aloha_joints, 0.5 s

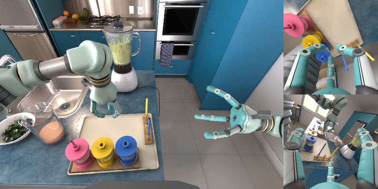R joints 3 49 6 116 153 -74 48, 393 -211 292, 21 98 1, 98 -21 0, 142, tips 0 -82 146, 71 41 147, -71 41 146. L joints 87 33 -78 111 135 -125 -59, 452 129 225, 0 0 -100, 100 -1 0, 34, tips 0 25 147, 22 -12 147, -22 -13 147. Torso joints 503. Base. Head 0 43. Camera 109 -1 643, 73 0 -68, 0 -100 0
[1.511, 0.576, -1.369, 1.944, 2.349, -2.179, -1.023, 0.24, 0.000, 0.025, 0.147, 0.022, -0.012, 0.147, -0.022, -0.013, 0.147, 0.060, 0.863, 0.103, 2.029, 2.673, -1.299, 0.834, 1.00, 0.000, -0.082, 0.146, 0.071, 0.041, 0.147, -0.071, 0.041, 0.146, 0.503, 0.000, 0.000, 0.000, 0.001, 0.750]

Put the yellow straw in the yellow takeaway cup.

[1.488, 0.140, -1.304, 1.308, 2.221, -2.246, -1.207, 0.24, 0.000, 0.025, 0.147, 0.021, -0.012, 0.147, -0.021, -0.013, 0.147, 0.057, 0.862, 0.104, 2.029, 2.673, -1.300, 0.832, 1.00, 0.000, -0.081, 0.147, 0.071, 0.041, 0.147, -0.071, 0.041, 0.146, 0.504, 0.000, 0.000, 0.000, 0.001, 0.750]
